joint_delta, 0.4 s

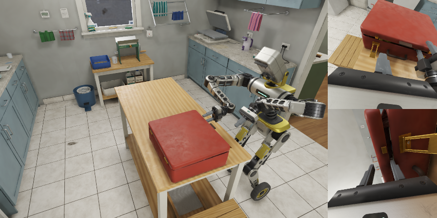R joints 92 23 -107 114 5 -91 17, 551 -53 996, 98 -4 -17, -17 1 -99, 45. L joints 129 39 -118 139 52 -77 -72, 441 130 1036, 82 1 -57, 1 -100 0, 0. Torso joints 359. Base. Camera 1261 830 1818, -34 -76 -56, -91 42 -1

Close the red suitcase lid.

R499502505544501457499499 B500500500
